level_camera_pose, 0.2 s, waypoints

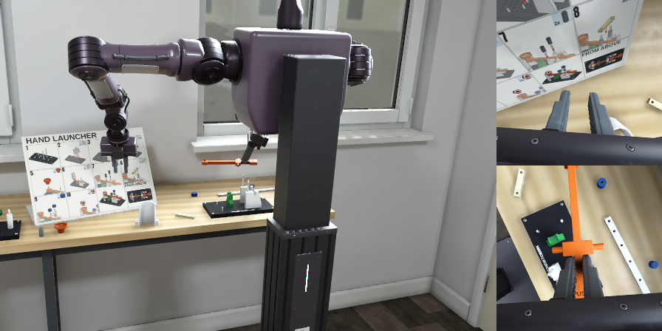R 14 526 1750, -36 93 8, 0 -9 100, 9. L -404 538 1613, -4 93 37, 99 0 12, 23. Base. Camera 709, 1 30 95, 100 -5 0
R503631687464593508500491600009 L399635653496593537599500512023 B500500500

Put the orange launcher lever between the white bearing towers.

R509633687462592505487489599000 L399634653495593537599500512023
